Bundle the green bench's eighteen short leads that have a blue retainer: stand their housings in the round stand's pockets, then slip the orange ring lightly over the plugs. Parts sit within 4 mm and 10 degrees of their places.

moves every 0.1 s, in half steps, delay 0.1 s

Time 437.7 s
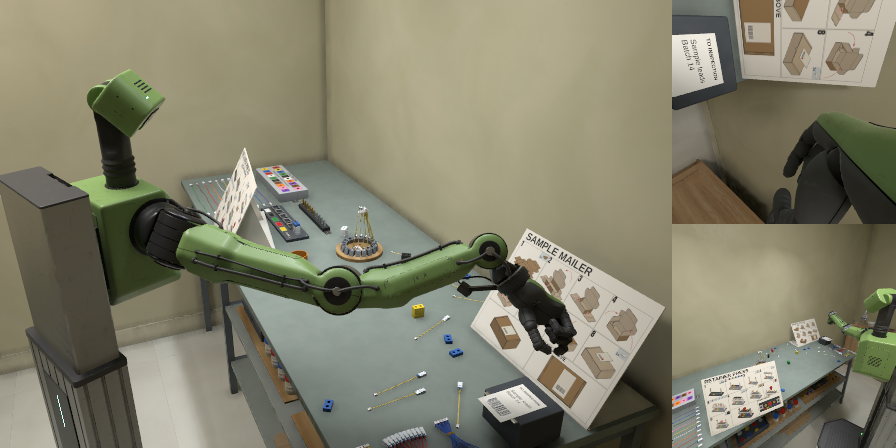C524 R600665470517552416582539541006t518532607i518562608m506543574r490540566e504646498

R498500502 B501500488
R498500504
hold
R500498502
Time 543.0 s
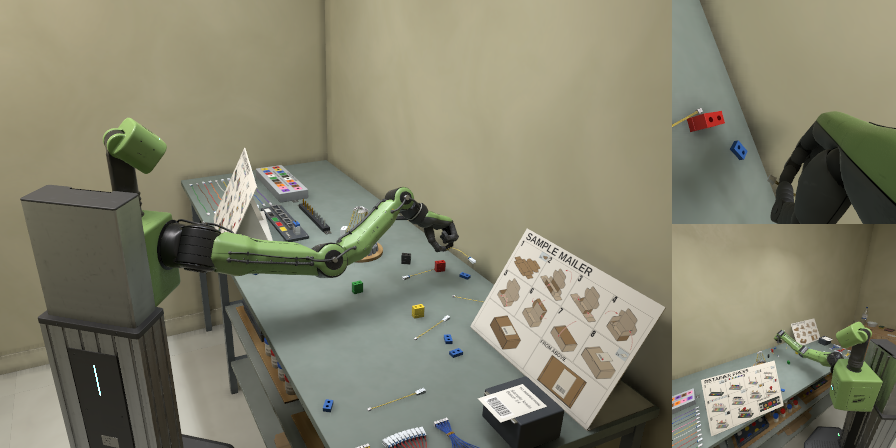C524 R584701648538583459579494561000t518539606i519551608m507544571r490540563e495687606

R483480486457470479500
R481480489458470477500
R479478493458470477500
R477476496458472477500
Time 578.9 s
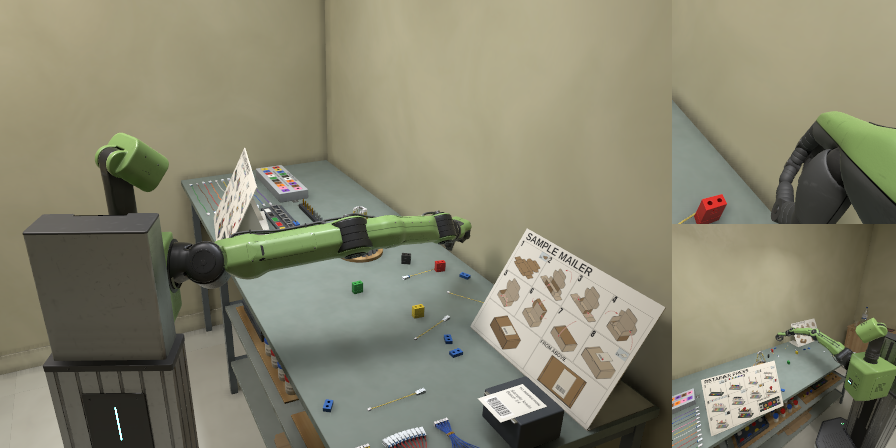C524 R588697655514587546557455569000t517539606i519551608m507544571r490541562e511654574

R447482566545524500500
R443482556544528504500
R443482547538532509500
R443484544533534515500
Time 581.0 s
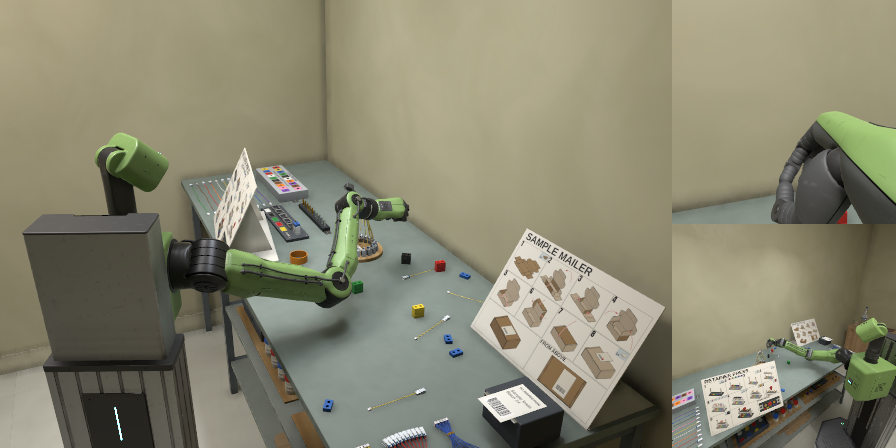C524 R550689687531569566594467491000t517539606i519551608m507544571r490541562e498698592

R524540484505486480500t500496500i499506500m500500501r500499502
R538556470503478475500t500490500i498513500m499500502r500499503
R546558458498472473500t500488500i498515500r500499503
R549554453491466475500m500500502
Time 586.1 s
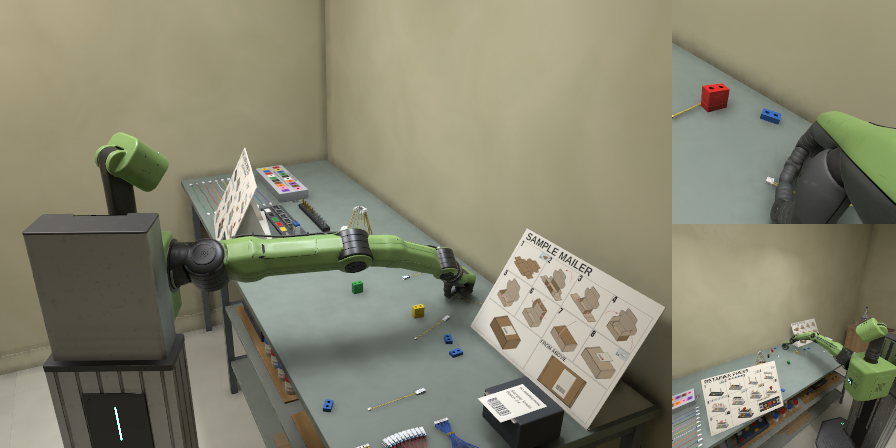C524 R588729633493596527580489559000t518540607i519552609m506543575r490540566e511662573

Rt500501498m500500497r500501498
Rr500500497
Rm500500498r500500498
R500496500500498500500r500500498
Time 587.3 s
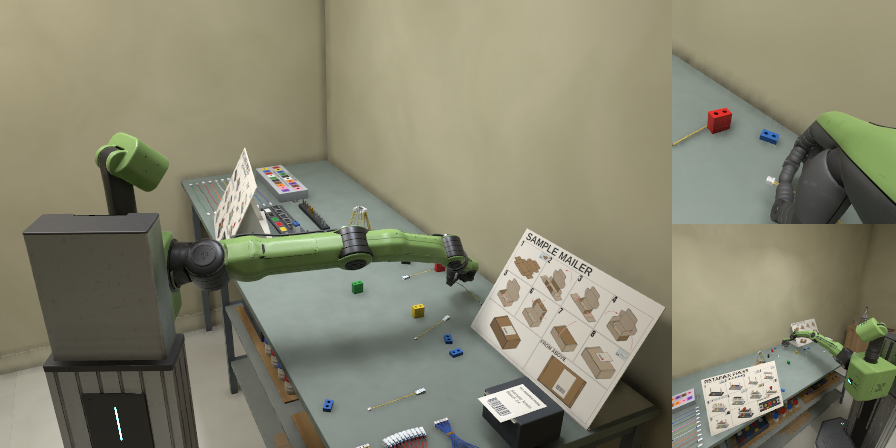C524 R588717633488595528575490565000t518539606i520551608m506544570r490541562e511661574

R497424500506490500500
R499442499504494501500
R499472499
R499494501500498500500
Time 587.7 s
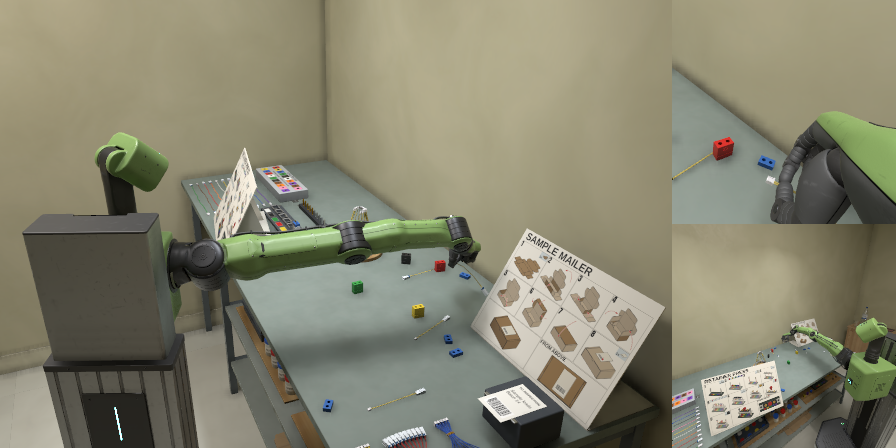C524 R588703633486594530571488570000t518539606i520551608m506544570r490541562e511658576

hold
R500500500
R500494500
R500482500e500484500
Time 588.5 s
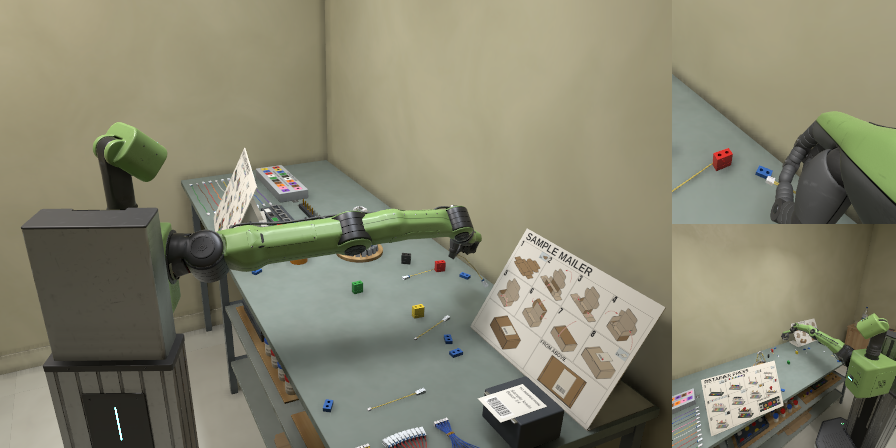C524 R588697633486594530570488570000t518539606i520551608m506544570r490541562e511652576

hold
R500500500500500500500
hold
hold
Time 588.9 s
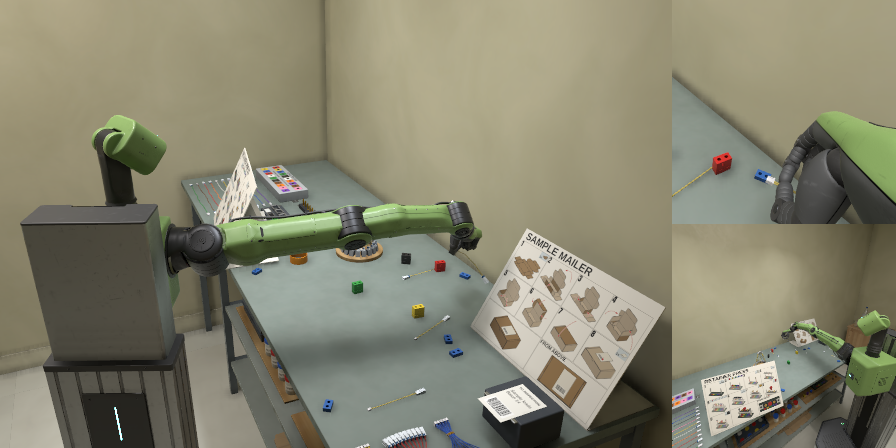C524 R588694633486594530570488570000t518539606i520551608m506544570r490541562e511648576

R505494524503498489500
R509492548505496474500
R509492571508494463500
R504494582511494457500
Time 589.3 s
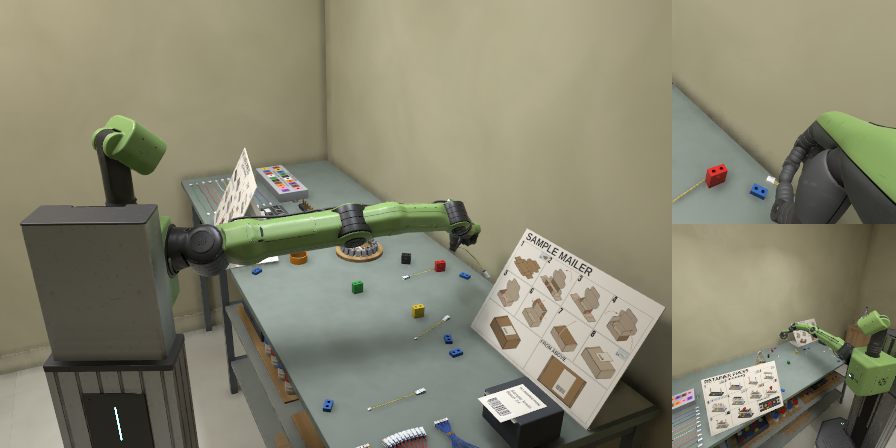C524 R589693640496595532567478571000t518539606i520551608m506544570r490541562e510647577

R491500586514496457500
R474508581514498460500
R454518573515502467500
R436522566518506476500
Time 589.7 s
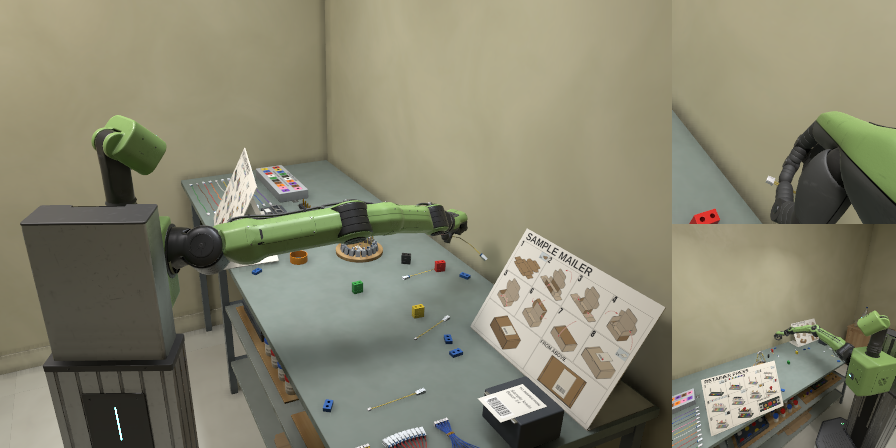C524 R587694658523588541555454570000t518539606i520551608m506544570r490541562e511644575

R417522559521510484500
R402518552524512493500
R390508546527516501500
R386500539526520508500
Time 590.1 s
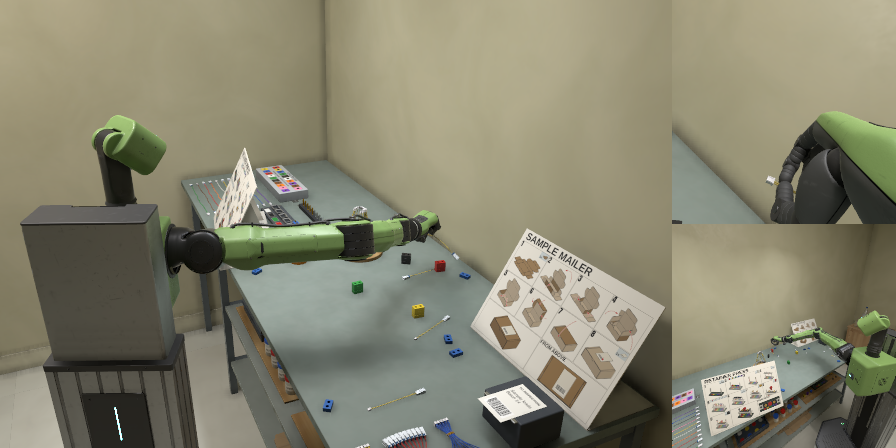C524 R569698670535578552555438557000t518539606i520551608m506544570r490541562e512652567

R387492532526524514500
R390488527524526521500
R394484520523530528500
R401482512519532532500
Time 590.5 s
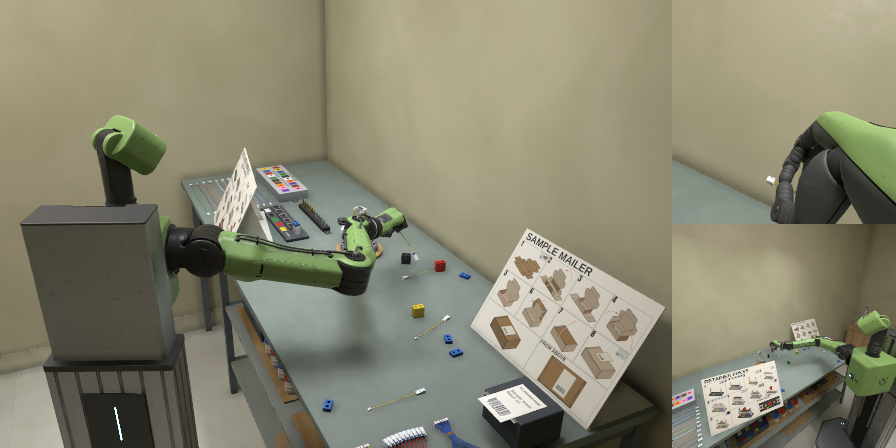C524 R545696677536572559571438534000t518539606i520551608m506544570r490541562e510673565

R408484502513532535500
R416490494507530535500
R432496489502524533500
R449500489500518525500
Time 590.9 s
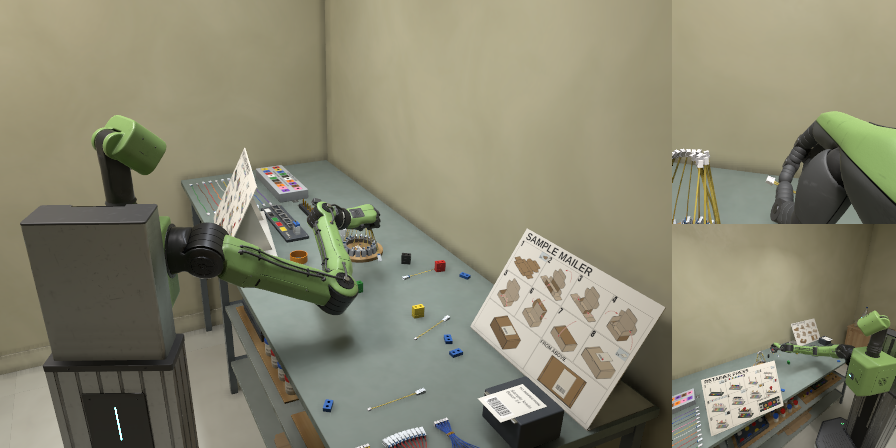C524 R526693677530576558589457511000t518539606i520551608m506544570r490541562e501692576

R473502493499510516500
R491500497
hold
R501500499500500500500
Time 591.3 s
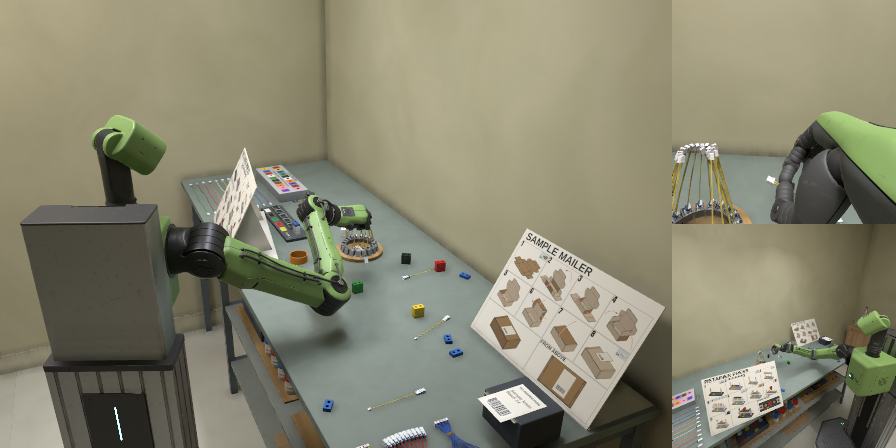C524 R520693676526579556594465505000t518539606i520551608m506544570r490541562e497697582

hold
R501500501
R499500507504498501500
R497500514511498503500
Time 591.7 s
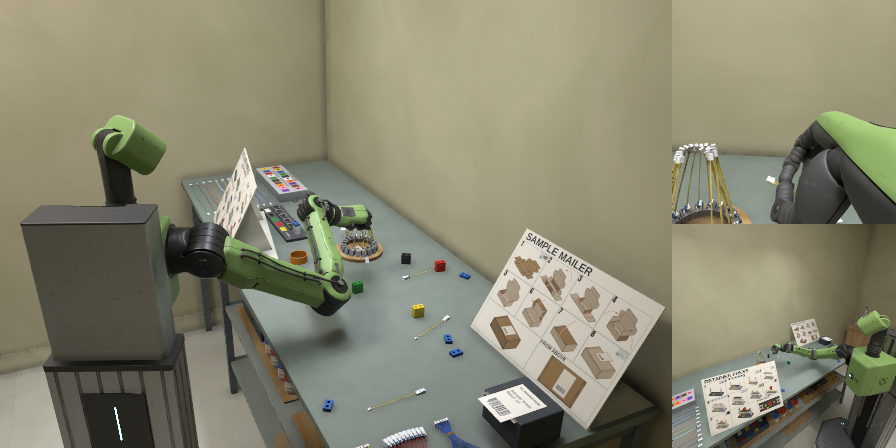C524 R521693676526579556594465505000t518539606i520551608m506544570r490541562e497697582

R496498524520496505500
R493496533528494508500
R489494543537490514500
R485494547543488517500
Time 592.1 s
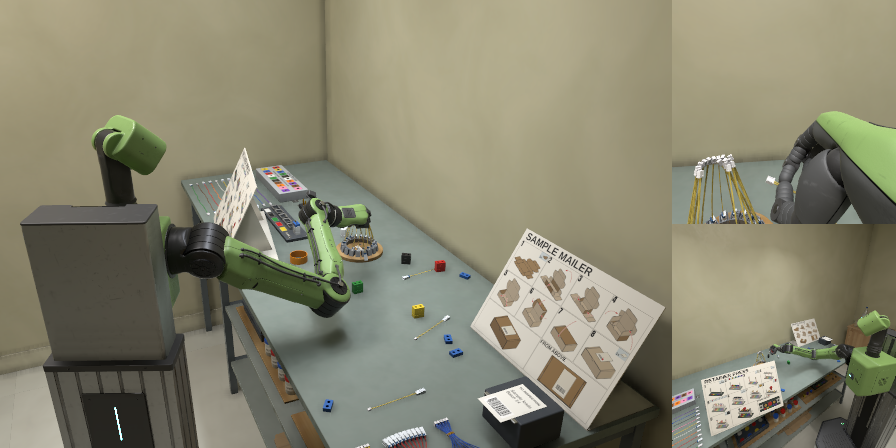C524 R519692683520569569595469503000t518539606i520551608m506544570r490541562e496698582

R481492548547486521500
R478492546547484524500
R476490541546482528500
R475490534544480529500
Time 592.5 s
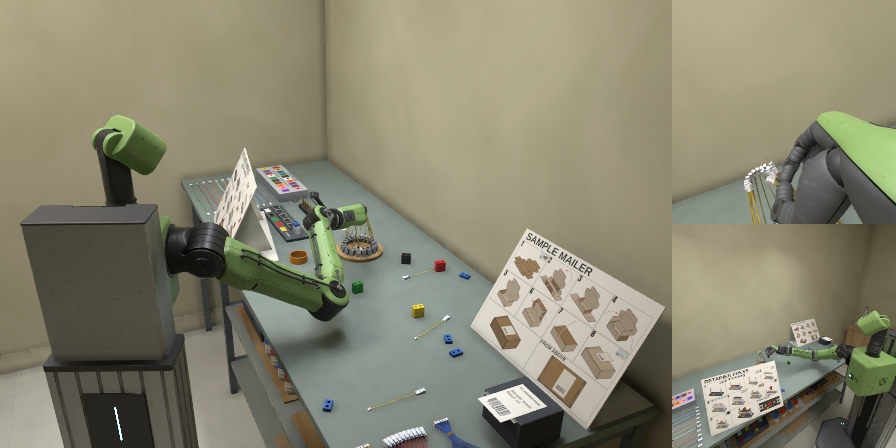C524 R515690692504548588598482505000t518539606i520551608m506544570r490541562e495700581

R472490529541478529500
R471490524539478529500
R471494522531476519500
R472502520523474505500
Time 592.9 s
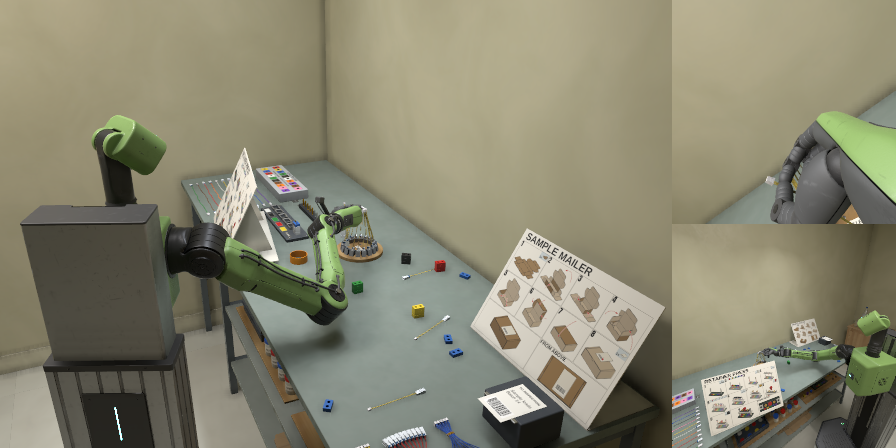C524 R508686700481514597598502519000t518539606i520551608m506544570r490541562e495702579

R476508516514474489500
R477510512507478476500
R480512509504482467500
R483512506502486466500
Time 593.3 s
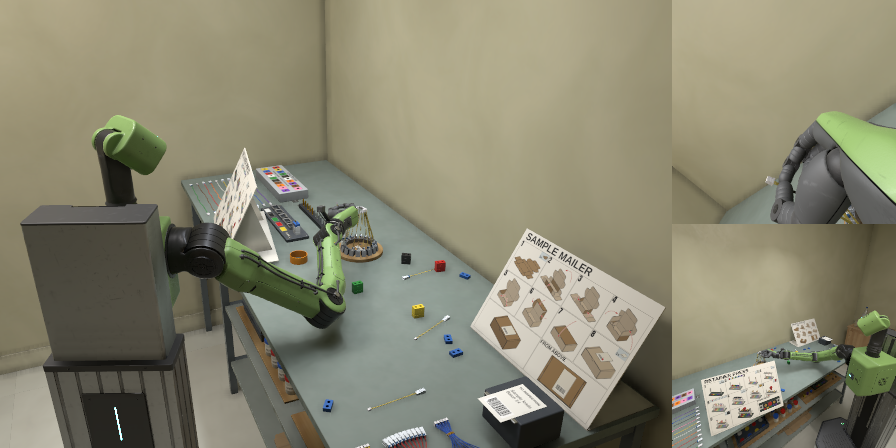C524 R502688703465509593593490536000t518539606i520551608m506544570r490541562e493704578

R487512504501490470500
R492510503503492477500
R496506501503494486500
R497502500501498493500
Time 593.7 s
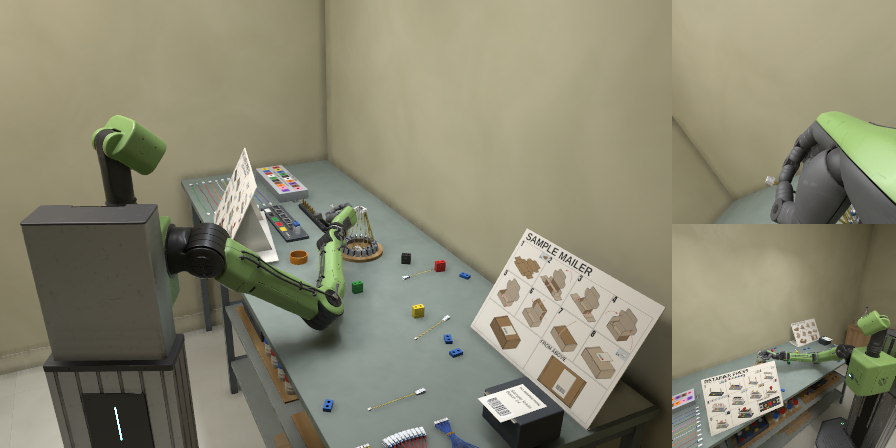C524 R499690704460515591586471542000t518539606i520551608m506544570r490541562e492705579

R499500499500500497500
hold
hold
hold
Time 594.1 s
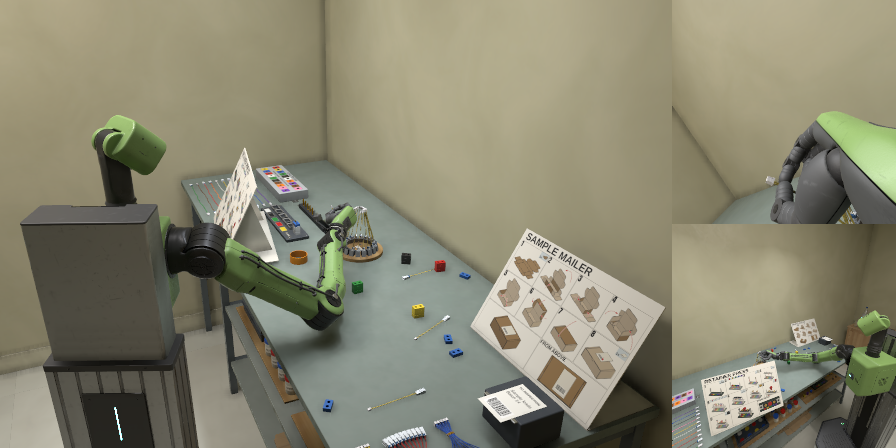C524 R499690704460516590585469543000t518539606i520551608m506544570r490541562e492705578

R504500501500502506500
R509498503500504511500
R514498503502506521500
R517498503500508528500
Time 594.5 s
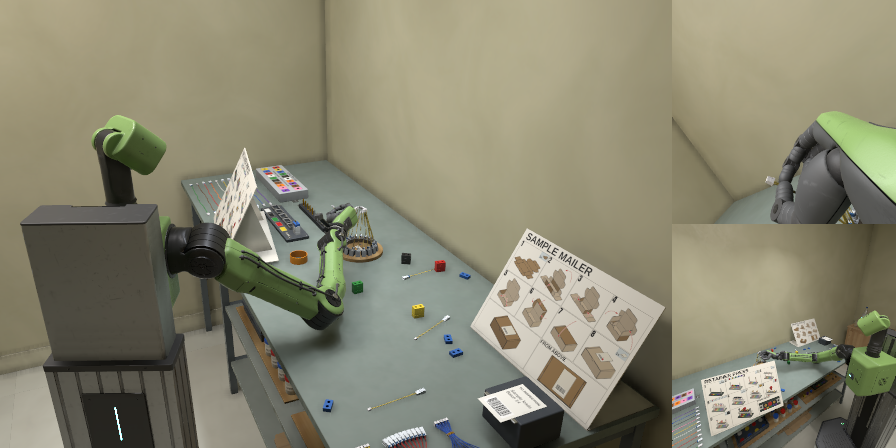C524 R501690704461513591587474541000t518539606i520551608m506544570r490541562e492705579

R523498503500510534500
R524496501502512535500
R524498501503510534500
R520500503503510528500
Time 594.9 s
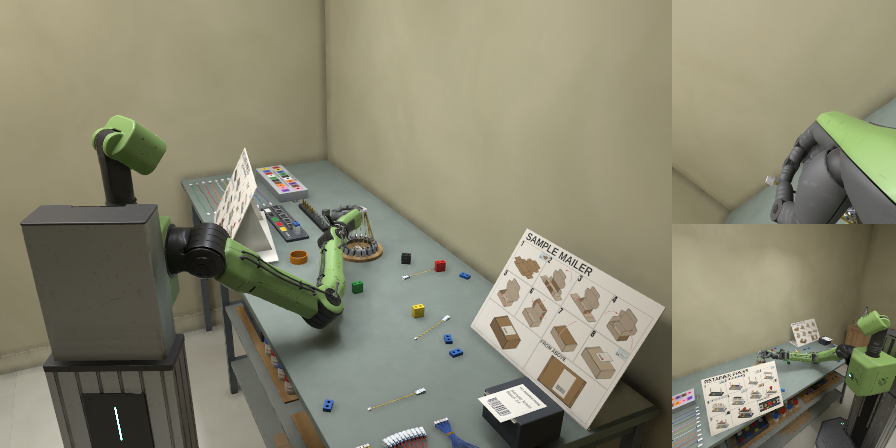C524 R506689705465503594594497535000t518539606i520551608m506544570r490541562e492705580

R513500501502508521500
R507500501502504513500
R503502500
R500508500499500501500
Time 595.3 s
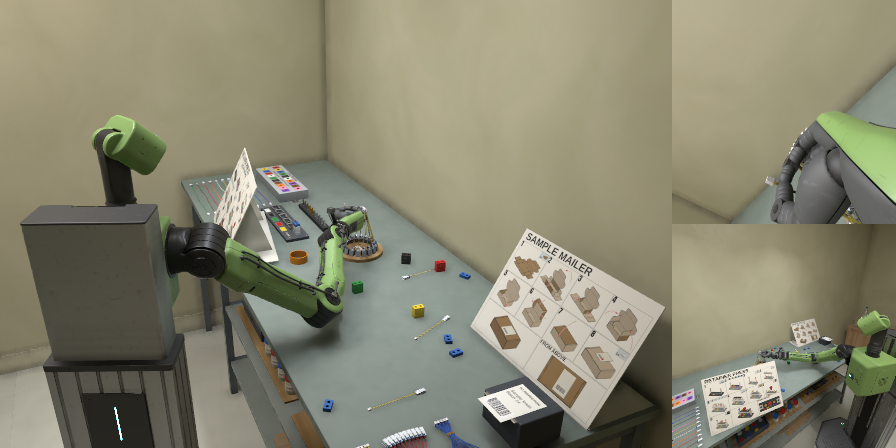C524 R508689705469497595595509531000t518539606i520551608m506544570r490541562e492705581

R497508500
R500508500
R507506501499500496500
R513506501498498490500
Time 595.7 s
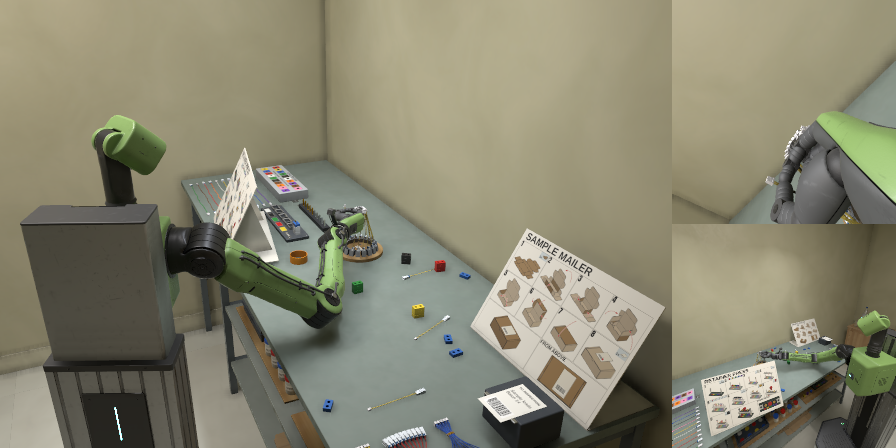C524 R508691705469498595595510531000t518539606i520551608m506544570r490541562e491706581

R509504503497496477500
R501506504495494468500
R496506504494494463500
R494506503495494465500
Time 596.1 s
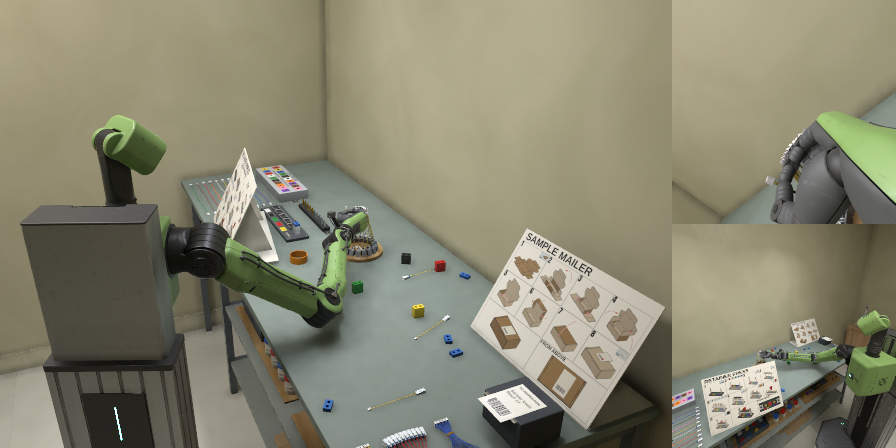C524 R510692705467504594594496533000t518539606i520551608m506544570r490541562e491705581

R493506501495494468500
R492506500495494468500
R492506500498494467500
R493504499501492470500
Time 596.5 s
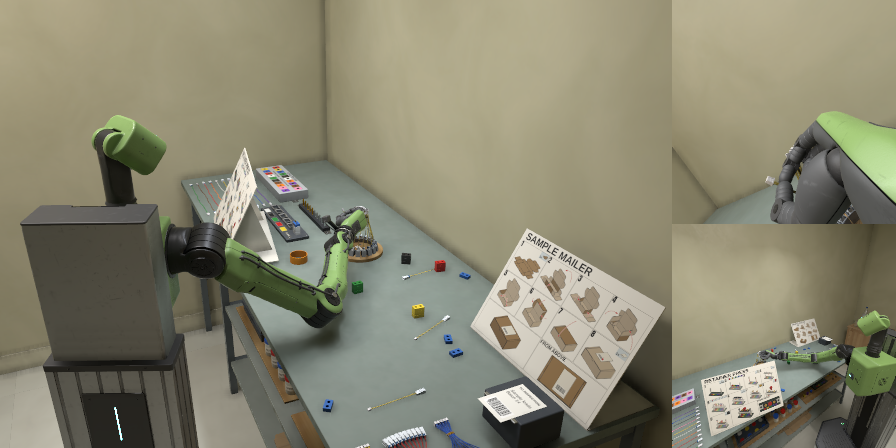C524 R508694706466518592588471538000t518539606i520551608m506544570r490541562e491705581

R493504499503490472500
R494504497504492476500
R497502497504494484500
hold
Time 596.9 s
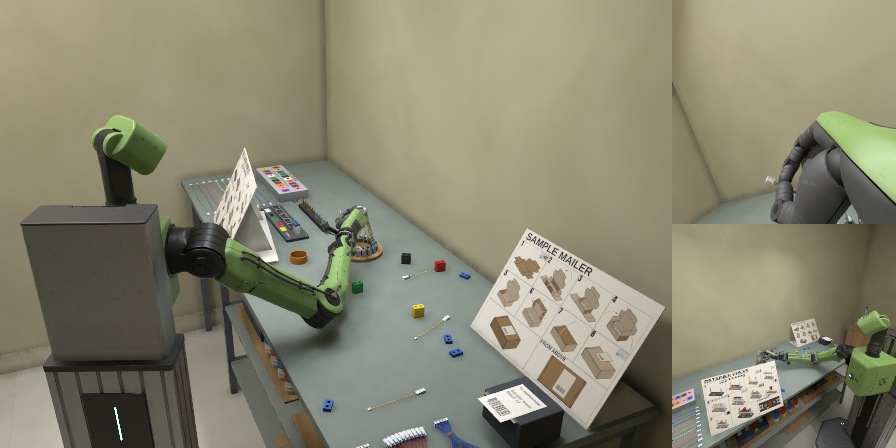C524 R507695705464522591578454542000t518539606i520551608m506544570r490541562e491705581

hold
hold
R499500501499502504500
R501498501497504509500
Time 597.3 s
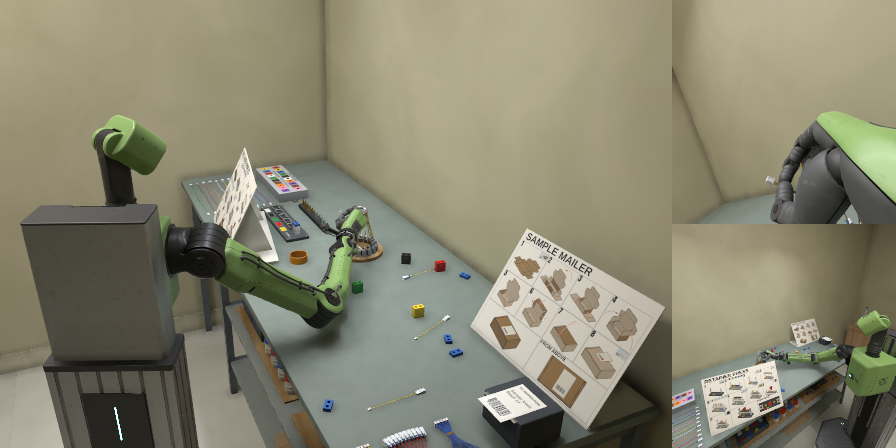C524 R507696705464522591578453542000t518539606i520551608m506544570r490541562e491705580

R501496501497506517500
R504496501497506523500
R506496503497508525500
R507494501500508528500
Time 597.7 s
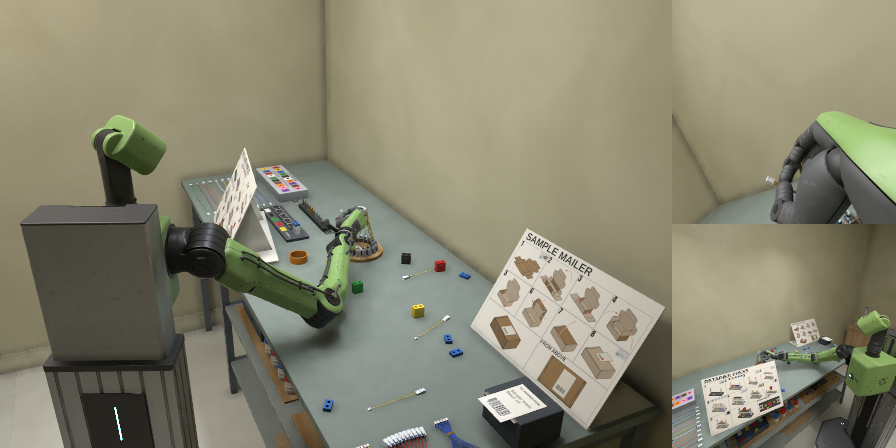C524 R508695705465519592585465540000t518539606i520551608m506544570r490541562e491705581

R506494500502506530500
R506494500503506531500
R506492500503506534500
R504492499505506535500
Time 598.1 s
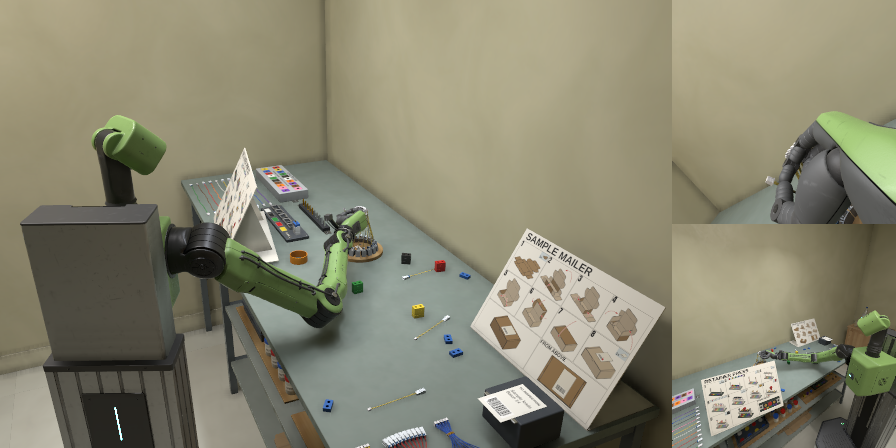C524 R509694706466512593592482536000t518539606i520551608m506544570r490541562e491705581

R501494496505506532500
R497494497503504528500
R494490497503504520500
R491488497502502513500
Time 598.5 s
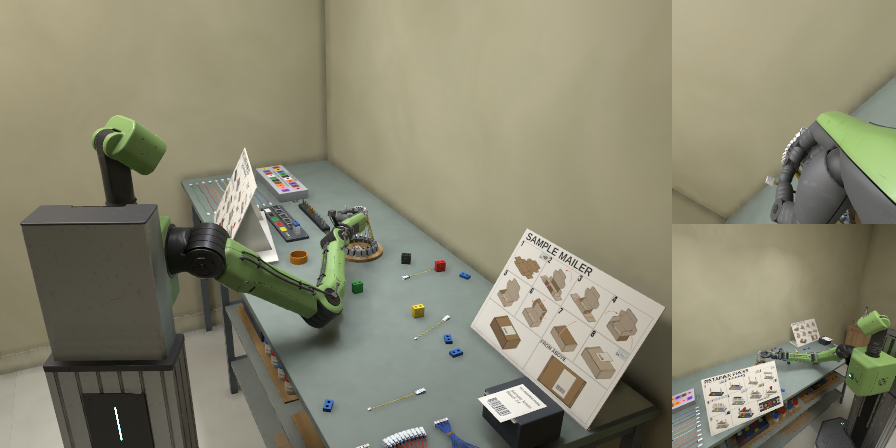C524 R509691705469500595595505531000t518539606i520551608m506544570r490541562e491705581

R489486497500500503500
R489486497500498494500
R486488497498496484500
R482494499497494477500
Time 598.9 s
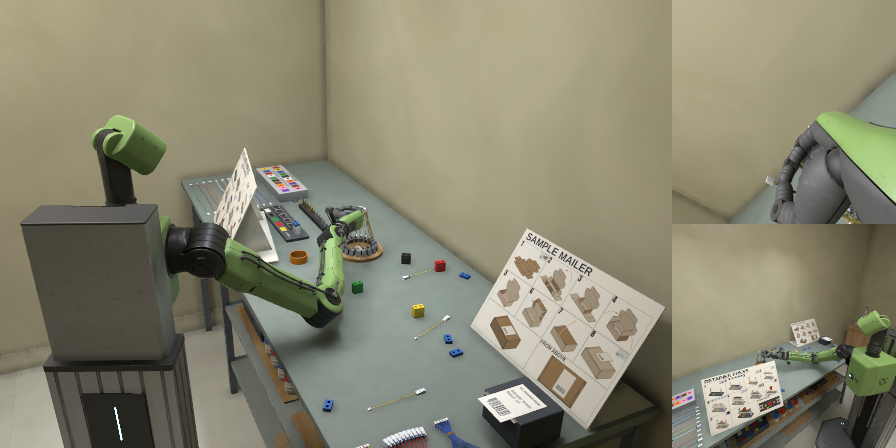C524 R507689705468499595595505532000t518539606i520551608m506544570r490541562e492705581

R479498499498492470500
R476500499497490466500
R476500499497490463500
R477500497497492466500
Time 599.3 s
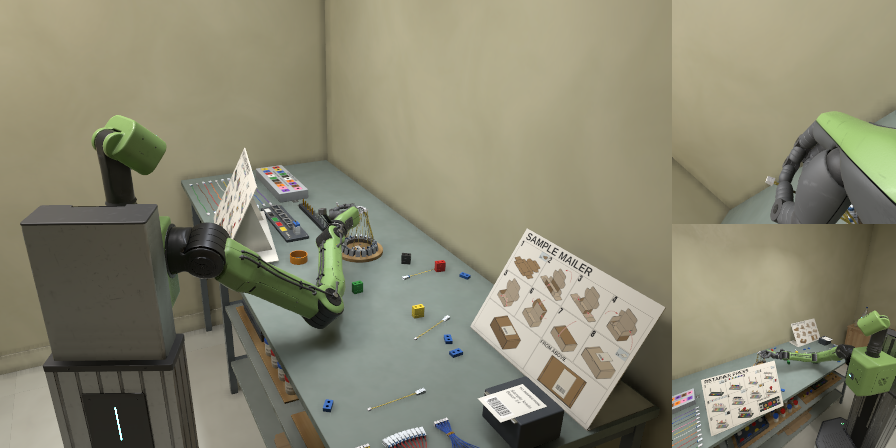C524 R502689704464509593592485537000t518539606i520551608m506544570r490541562e492705580

R482502499498494473500
R486502497500496480500
R493502499500498489500
R496500499500498494500
